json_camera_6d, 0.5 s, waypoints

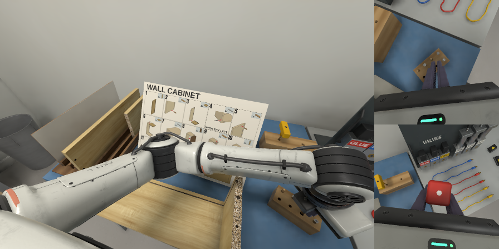R 531 57 276, 38 42 83, 65 51 -56, 42. L 321 223 386, 41 60 69, 26 65 -72, 6. Base. Camera 503, 0 -74 -68
{"right": {"position": [0.531, 0.057, 0.276], "rotation": [0.658, -0.749, 0.079, 0.651, 0.513, -0.559], "gripper": 0.042}, "left": {"position": [0.321, 0.223, 0.386], "rotation": [0.874, -0.474, -0.110, 0.261, 0.648, -0.716], "gripper": 0.006}, "base": [0.000, 0.000, 0.000]}

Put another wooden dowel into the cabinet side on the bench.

{"right": {"position": [0.531, 0.056, 0.276], "rotation": [0.658, -0.749, 0.078, 0.651, 0.513, -0.559], "gripper": 0.032}, "left": {"position": [0.187, 0.097, 0.307], "rotation": [0.900, -0.385, -0.203, 0.121, 0.669, -0.734], "gripper": 0.000}, "base": [0.000, 0.000, 0.000]}
